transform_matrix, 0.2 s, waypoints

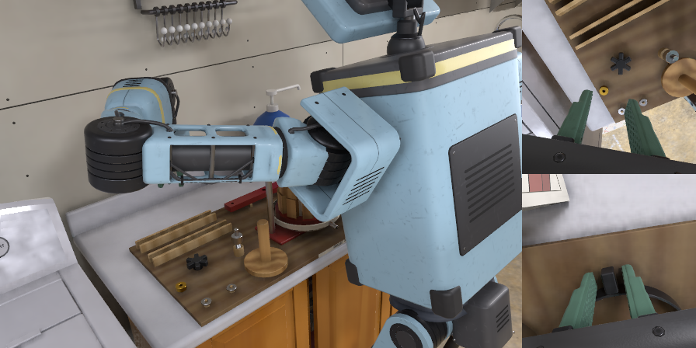R 325 -423 27, -1 1 -100, -100 -8 1, 30. L 400 377 264, 1 0 -100, -64 -77 -1, 38. Base. Camera -461 747 679, 73 -54 -42, -62 -78 -8
right matrix: 0.079 -0.997 -0.009 0.325 -0.997 -0.079 0.012 -0.423 -0.012 0.008 -1.000 0.027; gripper: 0.030
left matrix: 0.771 -0.637 0.011 0.400 -0.637 -0.771 0.003 0.377 0.006 -0.009 -1.000 0.264; gripper: 0.038
base: 0.000 0.000 0.000

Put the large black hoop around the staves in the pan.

right matrix: 0.072 -0.997 -0.009 0.326 -0.997 -0.072 0.012 -0.423 -0.012 0.009 -1.000 0.028; gripper: 0.003
left matrix: 0.771 -0.637 0.011 0.400 -0.637 -0.771 0.003 0.377 0.006 -0.009 -1.000 0.263
